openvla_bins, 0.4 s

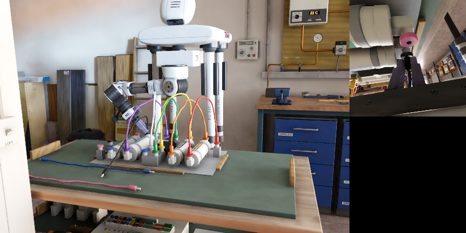R -134 62 1472, 66 75 7, 10 -18 98, 13. Base. Camera 429, -2 -98 -18

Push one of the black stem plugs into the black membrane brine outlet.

127 129 128 128 128 129 61 128 128 128
